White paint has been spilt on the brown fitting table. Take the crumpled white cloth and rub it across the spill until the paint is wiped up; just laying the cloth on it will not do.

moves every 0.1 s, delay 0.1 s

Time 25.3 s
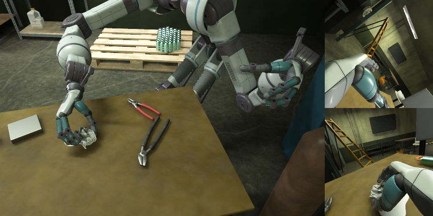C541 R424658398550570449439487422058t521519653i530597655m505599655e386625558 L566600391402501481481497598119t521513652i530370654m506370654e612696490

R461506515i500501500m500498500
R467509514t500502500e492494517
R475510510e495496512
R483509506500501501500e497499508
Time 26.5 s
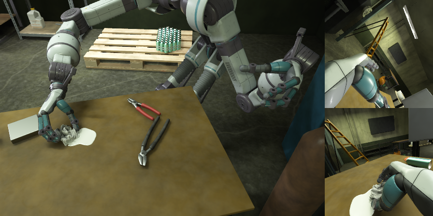C541 R407663404548570448439485422060t521518654i530598655m505599655e383623567 L565600391402501481481497598119t521513652i530370654m506370654e612696490

hold
hold
hold
hold
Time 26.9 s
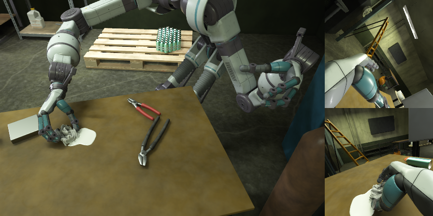C541 R407663404548570448439485422061t521517654i530598655m505599655e383623567 L565600391402501481481497598119t521513652i530370654m506370654e612696490

hold
hold
hold
hold
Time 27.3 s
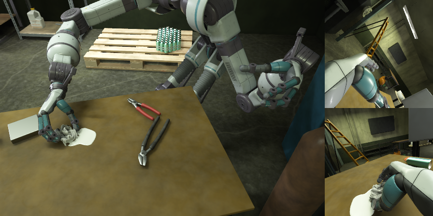C541 R407663404548570448439485422061t522517654i530598655m505599655e383623567 L565600391402501481481497598119t521513652i530370654m506370654e612696490

hold
hold
hold
hold
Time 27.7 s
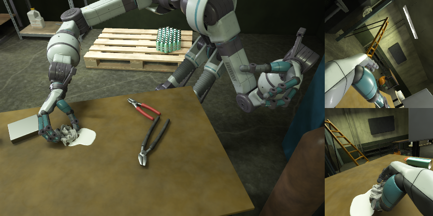C541 R407663404548570448439485422061t522517654i530598655m505599655e383623567 L565600391402501481481497598119t521513652i530370654m506370654e612696490

hold
R505501502
R515501504
R525502509
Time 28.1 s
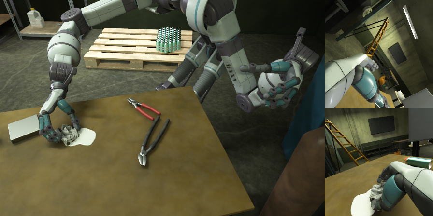C541 R409663405548570448439485423061t522517654i530598655m505599655e383623567 L565600391402501481481497598119t521513652i530370654m506370654e612696490

R533501515
R534501524
R531501534
R527502541
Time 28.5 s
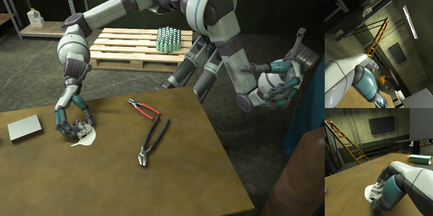C541 R423663415548571448438485423061t522517654i530598655m505599655e383633575 L566600391402501481481497598119t521513652i530370654m506370654e612696490

R524502543
R524502537500499499500
R527502526
R530501512
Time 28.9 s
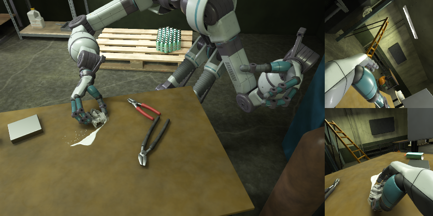C541 R433663430548570447438484423061t522517654i530598655m505599655e384640587 L566600391402501481481497598119t521513652i530370654m506370654e612696490

R531502498
R526502484
R518502472
R506502461500500500500
